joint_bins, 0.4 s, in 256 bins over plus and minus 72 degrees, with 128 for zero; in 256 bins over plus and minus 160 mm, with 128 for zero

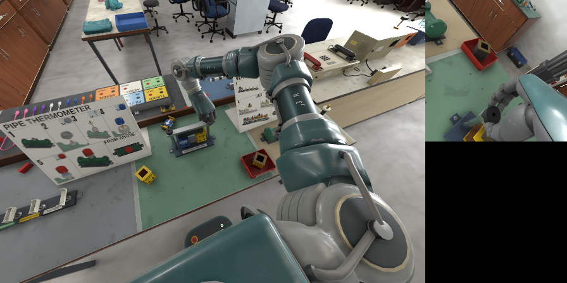R joints 95 30 -113 73 -66 106 23, 518 -184 167, 0 0 -100, -96 -29 0, 21, tips 14 28 124, 24 64 126, 6 63 125, -10 42 56, -22 42 51. Torso joints 794. Base. Head -24 57. Camera 119 -31 652, 49 -22 -84, -41 -91 0

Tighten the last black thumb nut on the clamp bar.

125 146 134 130 152 102 190 15 128 128 128 128 128 128 128 128 128 128 128 128 128 128 128 128 128 128 128 128 128
